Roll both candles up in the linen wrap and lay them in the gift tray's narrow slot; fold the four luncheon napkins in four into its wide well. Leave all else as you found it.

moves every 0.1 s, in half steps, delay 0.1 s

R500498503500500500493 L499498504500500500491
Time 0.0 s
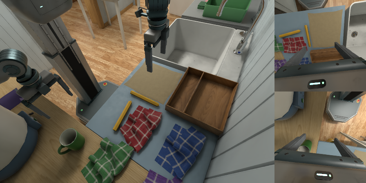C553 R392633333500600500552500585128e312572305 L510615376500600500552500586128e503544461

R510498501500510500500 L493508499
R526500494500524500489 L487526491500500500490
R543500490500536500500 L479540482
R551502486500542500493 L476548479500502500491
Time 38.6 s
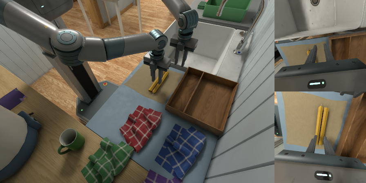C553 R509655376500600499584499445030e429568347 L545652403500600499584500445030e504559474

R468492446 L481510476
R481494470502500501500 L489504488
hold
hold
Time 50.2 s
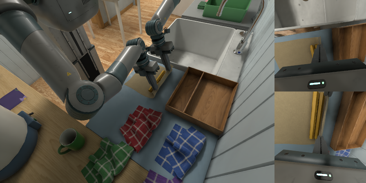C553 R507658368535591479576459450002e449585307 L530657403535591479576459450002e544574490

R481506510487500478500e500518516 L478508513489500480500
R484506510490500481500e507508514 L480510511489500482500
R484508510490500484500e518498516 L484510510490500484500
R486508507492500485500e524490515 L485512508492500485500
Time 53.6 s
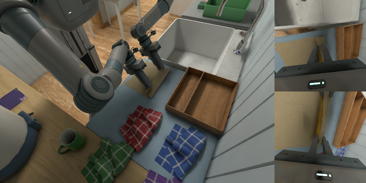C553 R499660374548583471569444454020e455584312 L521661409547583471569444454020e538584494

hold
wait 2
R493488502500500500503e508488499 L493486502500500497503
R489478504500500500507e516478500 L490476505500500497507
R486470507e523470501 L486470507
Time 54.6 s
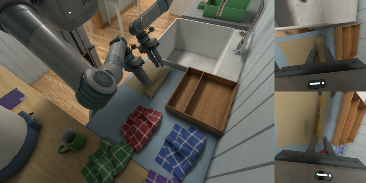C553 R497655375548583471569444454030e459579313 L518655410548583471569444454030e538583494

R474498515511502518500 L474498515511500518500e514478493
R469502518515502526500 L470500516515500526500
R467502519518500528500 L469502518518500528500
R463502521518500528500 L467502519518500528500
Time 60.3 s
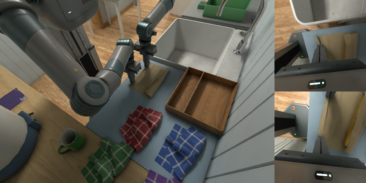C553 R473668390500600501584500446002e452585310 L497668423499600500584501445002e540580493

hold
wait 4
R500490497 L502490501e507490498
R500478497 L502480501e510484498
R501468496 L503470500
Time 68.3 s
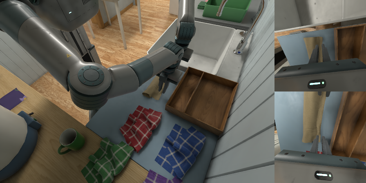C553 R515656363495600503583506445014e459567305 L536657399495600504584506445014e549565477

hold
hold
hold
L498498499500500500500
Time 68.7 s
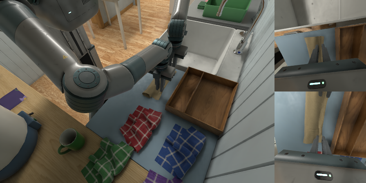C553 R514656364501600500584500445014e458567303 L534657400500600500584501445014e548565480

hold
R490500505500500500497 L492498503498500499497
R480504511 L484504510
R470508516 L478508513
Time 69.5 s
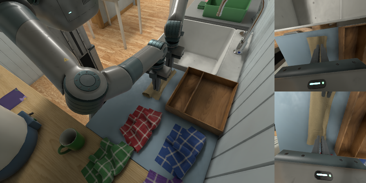C553 R508659368500600500584500445006e457569304 L530659402500600500584500445006e547567482

R489516506 L493514502
R496516502 L497516500
R503518497 L503518497
R509518492500500500504 L508520494500500500503
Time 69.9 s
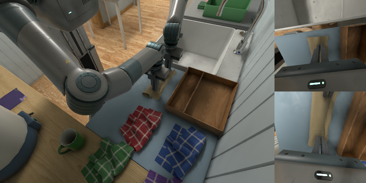C553 R508662368500600500584500445006e456571304 L530662402500600500584500445006e547569481

R513518490500498500504 L513520490500500500503
R517522486500500500497 L519524487
R522526484500500500500 L523528486
R523530483 L523530486
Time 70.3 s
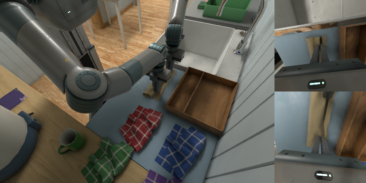C553 R510665367500600500584500445001e457572306 L533665400499600500584501445008e547570479

R524514484 L524516484
R523502486 L523504486501500498497
R523498483 L524500484
R527498481 L527498481
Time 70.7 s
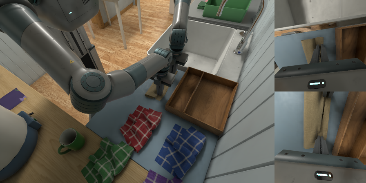C553 R515667364500600500584500445001e458573306 L537667398500600501584501445003e546570477

R532500478 L531502479e502494476
R534500479 L535502478e502494476
R532500478 L534502479e502494476
R526498483 L527502481498500499500
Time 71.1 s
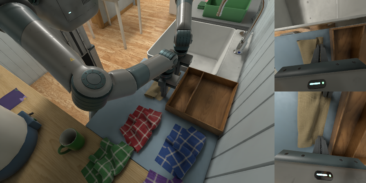C553 R520667360500600500584500445001e459572308 L543667394500600501584501445003e547569473

R517498486 L520502486
R511494491 L512498492
R505490494 L507494498
R501480498 L505484504
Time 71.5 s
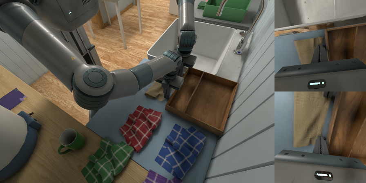C553 R523667358500600500584500445001e460571308 L545666392500600500584500445003e547569472

R497470500e505478494 L502472510500500500504
R495460503 L500462513
R492468503 L496468510
L495480506500500500497
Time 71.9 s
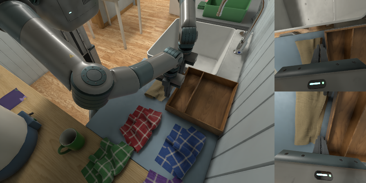C553 R523661358500600500584500445001e460567306 L546662394500600500584500445004e548566474

L496492502500500500503
hold
hold
hold
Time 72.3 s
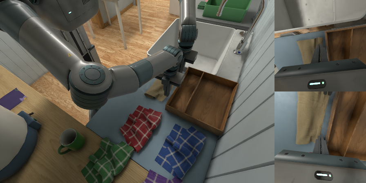C553 R523661358500600500584500445001e460567306 L546661394500600500584500445003e548566474

R484486494500500500508 L492486501500500500506
R472474486500500500513 L485476503500500500511
R460466479 L479470503
R453468478500500500503 L475476502500500500510
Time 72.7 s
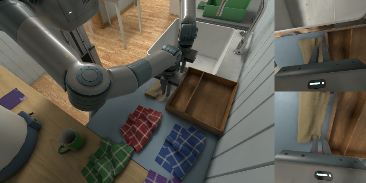C553 R519658357500600500584500445014e458565303 L544658394500600500584500445014e549564475

R449472477 L472484499
R446476474 L469492499500502500510
R443480472 L463496497
R438482471500500500505 L460498494500502500511
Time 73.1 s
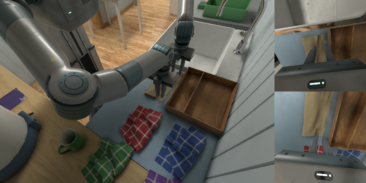C553 R511654353500600500584500445017e452563296 L540656394500600500583500445034e549564475

R432482468 L456498493
R428484467 L453498491500502500509
R424484466 L448500490
R421486466502500501505 L445500487500502500510
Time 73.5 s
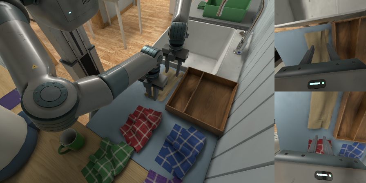C553 R499651347501600500584499445022e442561288 L532656393500600500583500444054e548566473

R417488465 L442498484
R412490461 L438498483501502498510
R408494460499500502500 L433498482
R409494461e428484461 L433498482500502500500
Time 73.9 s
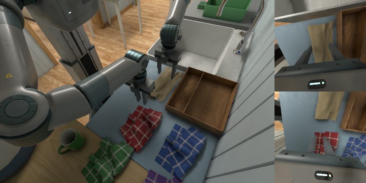C553 R485649341501600500584500445027e429559280 L522656390500600500582500443074e547568468

R433496474 L454498486500502500500
R464496487500500500503 L474498493
hold
hold
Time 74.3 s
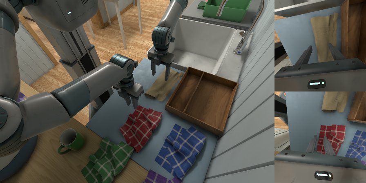C553 R477649337501600500584499445030e422558276 L516656388501600500582500442074e546570465

hold
hold
R499498502
hold
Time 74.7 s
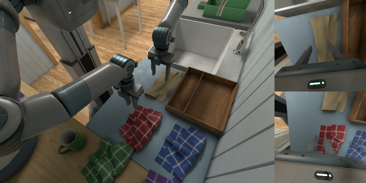C553 R477649337500600500584500445030e422558276 L516656388500600500582500442074e546570465

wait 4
R500500503
L500500503
hold
hold
L499498502
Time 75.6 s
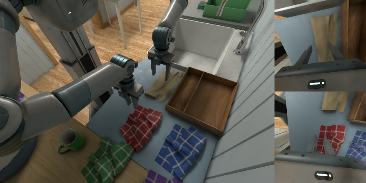C553 R477649337500600500584500445030e423558276 L516657388500600500582500442074e546570465

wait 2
L496504499500500500495
L494512495500502500500
L492518493500502500495
L494518492500504500500
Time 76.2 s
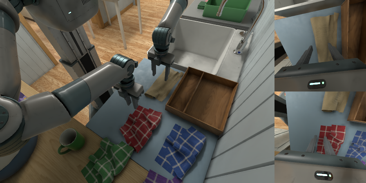C553 R477649337500600500584500445030e423558276 L516658388500600500582500442064e545571464

L495518496
L496518499e498504493
L499518502
L499518502
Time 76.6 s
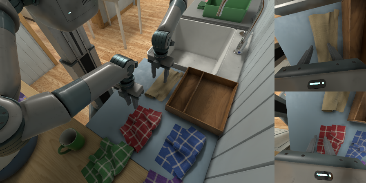C553 R477649337500600500584500445030e423558276 L515661386500600500581500441064e545572463

L499516502
L497516500
L497516500
L499516502
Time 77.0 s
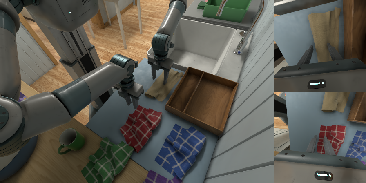C553 R477649337500600500584500445030e423558276 L515664386500600501581500441064e544574462

L499514502
L499512502
L499508502
hold
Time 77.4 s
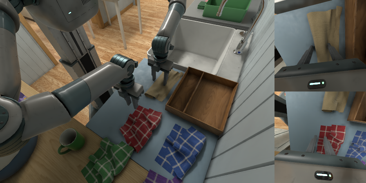C553 R477649337500600500584500445030e423558276 L515667386500600500581500441064e544575462

hold
hold
hold
L499500502500500500497
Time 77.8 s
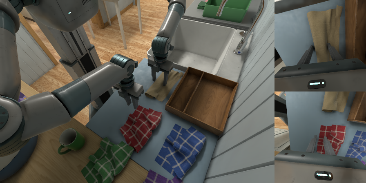C553 R477649337500600500584500445030e423558276 L515667386500600500581500441064e543575462

L499500502500500500497
L497500503500500500497
hold
L499498502500500500497
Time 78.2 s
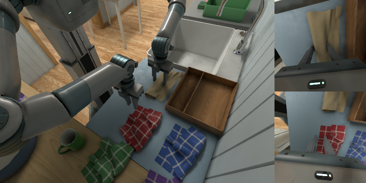C553 R477649337500600500584500445030e423558276 L515667386500600500581500441059e543575463

L499498502
L499498502500500500497
hold
L499498502500500500497
